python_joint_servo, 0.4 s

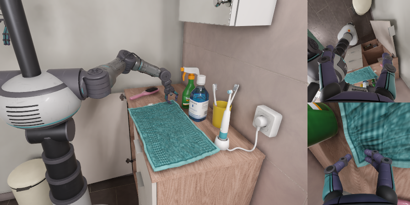R joints 99 16 -60 68 -110 44 6, 331 -518 839, 10 -33 -94, -9 94 -34, 23, tips 0 -19 96, 8 15 96, -8 16 96. L joints 161 32 56 83 144 109 22, 262 170 1188, 0 0 -100, 94 -34 0, 83, tips 0 50 96, 8 -49 97, -8 -49 97. Torso joints 287. Camera -618 -322 1290, 90 -8 -43, -10 -100 -1
right.servo_j([1.721, 0.276, -1.042, 1.193, -1.914, 0.765, 0.101])
right.gripper.move(0.023)
right.move_thumb(0.000, -0.019, 0.096)
right.move_index(0.008, 0.015, 0.096)
right.move_middle(-0.008, 0.016, 0.096)
left.servo_j([2.816, 0.567, 0.979, 1.455, 2.520, 1.908, 0.385])
left.gripper.move(0.083)
left.move_thumb(0.000, 0.050, 0.096)
left.move_index(0.008, -0.049, 0.097)
left.move_middle(-0.008, -0.049, 0.097)
torso.move(0.287)

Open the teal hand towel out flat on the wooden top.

right.servo_j([1.728, 0.280, -1.051, 1.187, -1.921, 0.776, 0.104])
right.gripper.move(0.031)
right.move_thumb(0.000, -0.021, 0.096)
right.move_index(0.008, 0.024, 0.097)
right.move_middle(-0.008, 0.023, 0.097)
